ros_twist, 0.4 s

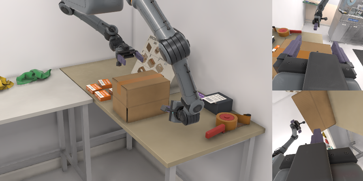R 236 -269 165, 15 95 -27, -27 -22 -94, 0. L 252 67 298, -7 -98 -16, -100 8 0, 94. Base. Camera -739 -1539 972, 49 77 -41, 85 -53 1

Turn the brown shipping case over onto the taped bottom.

right_twist: {linear: {x: 0.000, y: 0.000, z: 0.000}, angular: {x: 0.00, y: 0.00, z: 0.00}}
right_gripper: {position: 0.000}
left_twist: {linear: {x: 0.000, y: 0.000, z: 0.000}, angular: {x: 0.00, y: 0.00, z: 0.00}}
left_gripper: {position: 0.094}
cmd_vel: {linear: {x: 0.083, y: 0.239}, angular: {z: 0.004}}
